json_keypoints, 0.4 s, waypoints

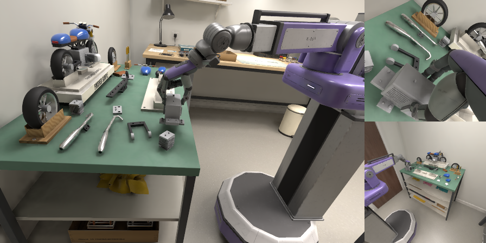R 673 187 960, 0 0 -100, 100 -2 0, 43, tips 16 18 122, 24 77 123, 7 76 123, -8 28 67, -17 30 59. Base. Camera 710 767 1201, -11 -87 -48, -99 7 11
{"arm": {"points": [673.2, 187.3, 1080.3, 641.9, 188.0, 960.3, 704.8, 186.8, 960.4], "thumb": [15.8, 18.3, 121.7], "index": [23.7, 76.6, 123.2], "middle": [6.7, 75.7, 123.3], "ring": [-7.7, 28.2, 67.2], "little": [-16.7, 30.0, 58.6]}, "base": [0.0, 0.0, 0.000]}

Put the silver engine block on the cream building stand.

{"arm": {"points": [673.9, 187.1, 1096.7, 650.0, 187.6, 976.7, 697.9, 186.7, 976.7], "thumb": [16.0, 38.5, 116.9], "index": [23.0, 71.7, 122.6], "middle": [6.1, 60.4, 118.9], "ring": [-7.8, 28.1, 64.6], "little": [-16.5, 30.6, 58.4]}, "base": [0.0, -0.1, 0.000]}
